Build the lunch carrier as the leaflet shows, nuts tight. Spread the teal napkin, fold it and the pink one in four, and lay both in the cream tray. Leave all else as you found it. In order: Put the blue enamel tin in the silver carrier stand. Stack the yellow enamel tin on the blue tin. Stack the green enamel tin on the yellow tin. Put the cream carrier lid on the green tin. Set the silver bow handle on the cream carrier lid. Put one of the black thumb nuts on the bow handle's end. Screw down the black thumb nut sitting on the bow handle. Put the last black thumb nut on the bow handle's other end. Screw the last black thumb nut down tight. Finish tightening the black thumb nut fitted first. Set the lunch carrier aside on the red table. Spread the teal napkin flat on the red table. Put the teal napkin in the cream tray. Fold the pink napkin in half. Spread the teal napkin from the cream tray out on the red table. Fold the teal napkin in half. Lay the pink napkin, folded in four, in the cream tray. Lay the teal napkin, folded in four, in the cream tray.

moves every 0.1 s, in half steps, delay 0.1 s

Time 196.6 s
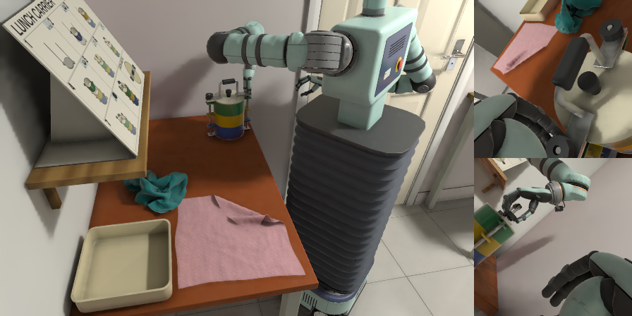C536 R567660593428570506431428506022t513522605i518556606m504556605e683636567 L508642561501598522506478597022t513478604i518444605m503443605e485585508

L504498498500472500500t500501500m500499500
L504498498500454500500t500502500i500498500m500498500
L504498498500436500500t500502500i500498500m500498500
L504498498502416502500t500502500i499498500m500498500
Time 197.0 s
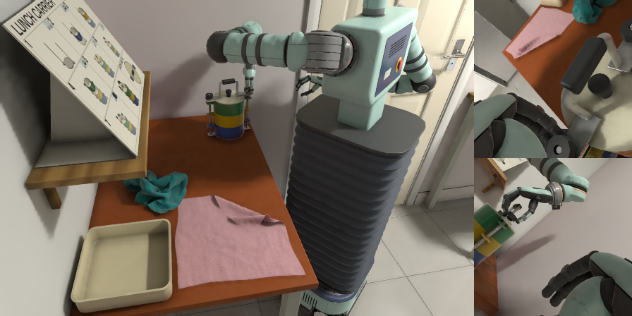C536 R567659593428570506431428506022t513522605i518556606m504556605e683636567 L508642561497598522484478596026t513480604i518442605m503442605e485584508

L502496498502400502500
L502496498500392500500
L502498500500390498500t500501500
L502498500502390500500
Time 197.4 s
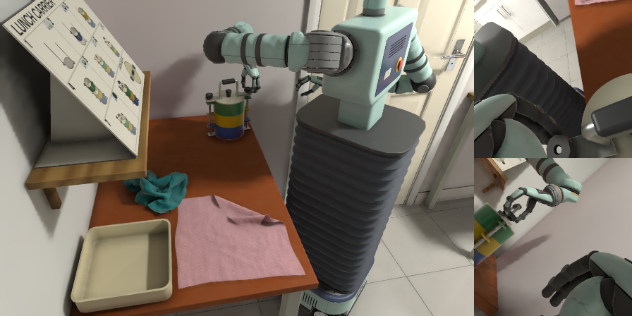C536 R568660593428570506431428506022t513522605i518556606m504556605e683636567 L508642561482597514425477562029t513482604i517440605m503440605e483583503

L502498500502392500500i501500500m500499500
L502498500502392500500i501499500
L502498500500392500500
L500496500500390500500
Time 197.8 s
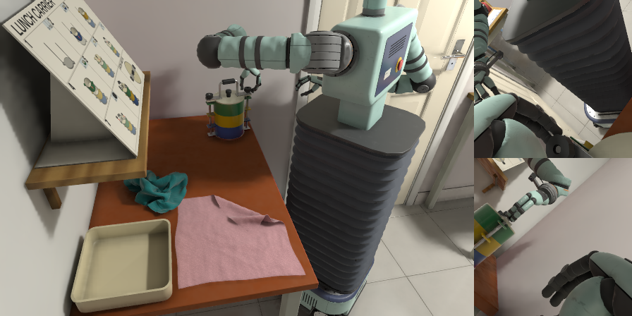C536 R567659593428570506431428506022t513522605i518556606m504556605e683636567 L508642561477597496404477485030t513482604i518440605m503439605e479583493

L500496500502390500500
L500498502502392500500
L500498502502392498500e498480484
L500496500502390500500
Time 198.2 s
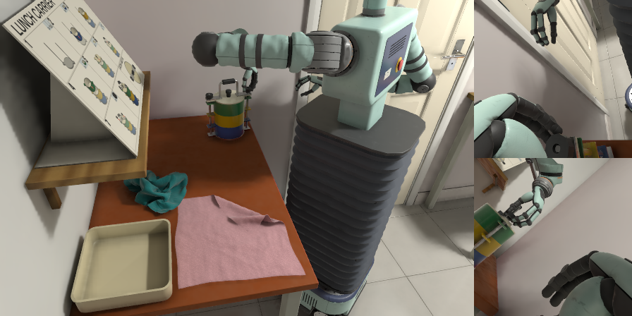C536 R567659593428570506431428506022t513522605i518556606m504556605e683636567 L508642561485597482438476425031t513482604i518439605m503439605e477577485

L500498498500390500500
L498498500500390500500
L498496500502392500500
L498496500502412500500
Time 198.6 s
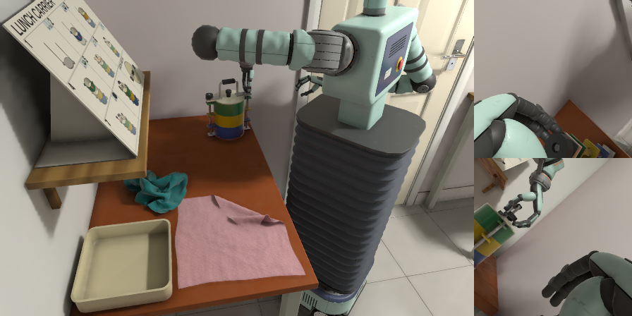C536 R567660593428570506431428506022t513522605i518556606m504556605e682636566 L509642561505597477524477406031t513482604i518439605m503439605e477573486

L500496500500436500500
L502496498500466502500
hold
hold
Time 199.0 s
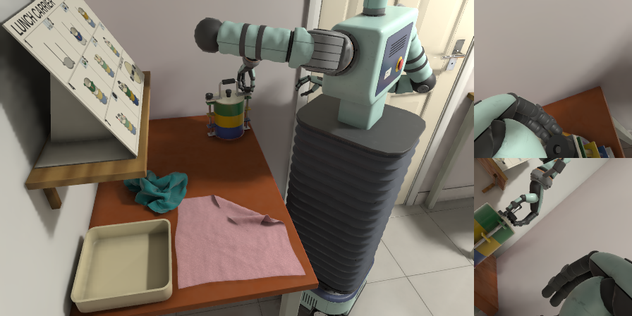C536 R567660593428570506431428506022t513522605i518556606m504556605e682636567 L508642562515597483565478428031t513482604i518439605m503439605e479571492

hold
hold
L502498500500502498500t500497500i500503500m500503500
L502496500500506498500t500495500i500505500m500505500
L500496498500512500500t500495500i500505500
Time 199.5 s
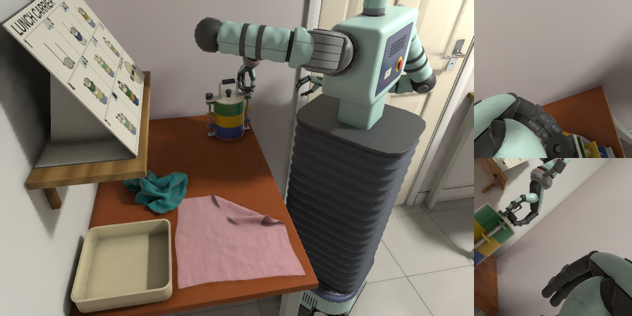C536 R567660593428570506431428506022t513522605i518556606m504556605e682636566 L509642562515597483565477428030t513482604i518439605m503439605e479571492

L500496498500518500500t500495500i500505500m500505500
L502496498500530500500t500498500i500502500m500501500
L501498496500542500500t500491498i499505499m501502499
L503498496500560500500t500485496i499509497m501504498
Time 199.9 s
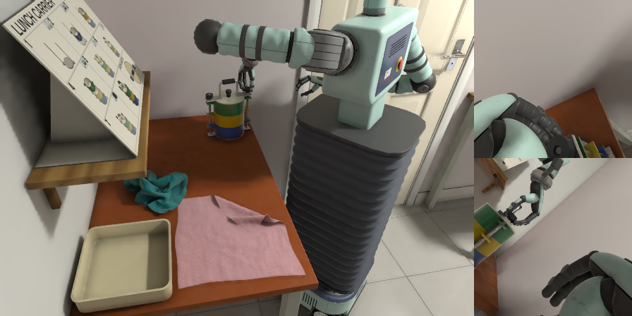C536 R567660593428570506431428506022t513522605i518556606m504556605e682636567 L509642562512597481554477419024t514479605i518443606m503443606e478572490

L504498498502576500500t500483495i499511497m501505498
L503498496502584498500t500483495i500512497m500507498
L501496496500584500500
L501498496500584500500
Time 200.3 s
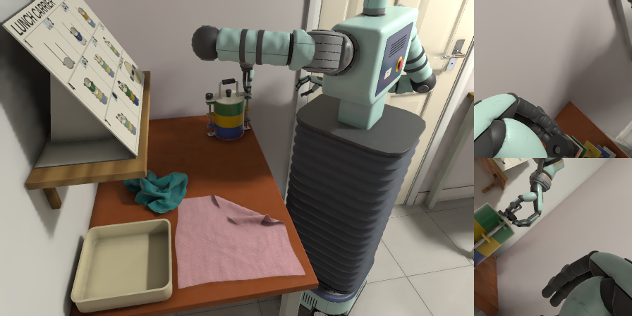C536 R567660593428570506431428506022t513522605i518556606m504556605e682636567 L509642561501597477505477403022t514477604i518443605m503443605e477574484

L501498496500584500500
L501498496500584500500
L501498496500584500500
L501498496500584500500
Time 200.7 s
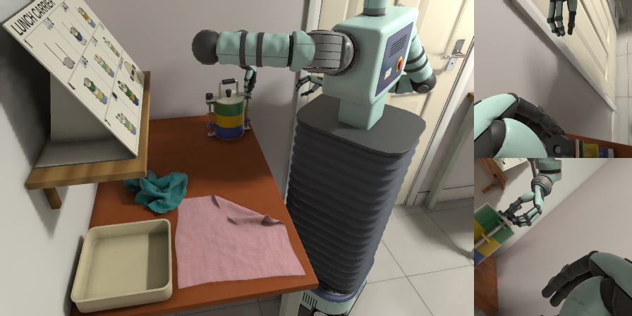C536 R568660593428570506431428506022t513522605i518556606m504556605e682636567 L509642561487597481446478419021t514477604i519444606m503443605e477577484

L499498496500584500500
L499498496498586500500
L499498496498586500500
L499498496500584500500
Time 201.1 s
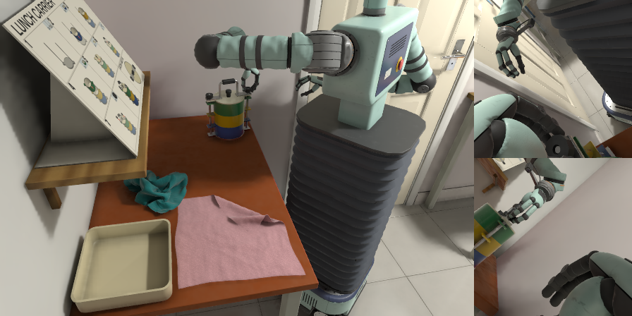C536 R568660593428570506431428506022t513522605i518556606m504556605e682636567 L508642561479598493408478467021t514477604i519444606m503443605e478581490

L499498496500584502500
L499498496500584502500t499484495
L499498496500584502500
L498498498500584502500
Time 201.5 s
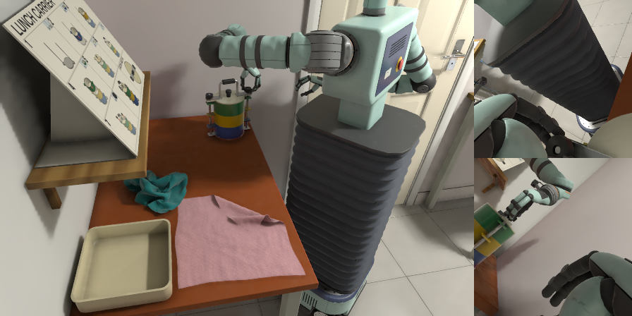C536 R567660593428570506431428506022t513522605i518556606m504556605e682636566 L508642561479598507407478528021t514477604i519444606m503444605e481583498

L498498498500584502500
L500498498500584502500
L500498498500584502500
L498498498500584502500
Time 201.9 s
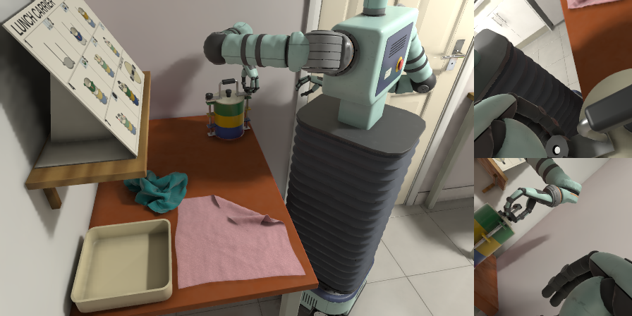C536 R567660593428570506431428506022t513522605i518556606m504556605e682636567 L508642561488597518442478578021t513477604i519444606m503444605e484584505

L500498500500582502500
L500498500500566502500
L500498498500548502500
L502498498500526502500
